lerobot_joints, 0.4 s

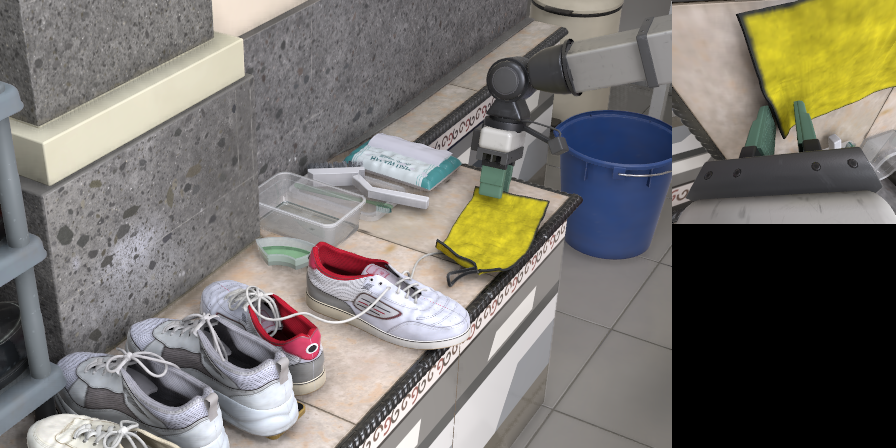R joints 79 69 111 97 19 -69 -2, 124 -681 478, 30 4 -95, 95 11 30, 26. Camera 1646 -22 1394, -72 -46 -52, -54 84 0
{"j1.pos": 79.3, "j2.pos": 69.2, "j3.pos": 111.1, "j4.pos": 97.4, "j5.pos": 18.7, "j6.pos": -69.2, "j7.pos": -2.4, "grip.pos": 28}

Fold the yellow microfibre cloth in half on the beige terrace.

{"j1.pos": 77.4, "j2.pos": 71.9, "j3.pos": 99.7, "j4.pos": 86.1, "j5.pos": 7.8, "j6.pos": -70.8, "j7.pos": 9.4, "grip.pos": 29}
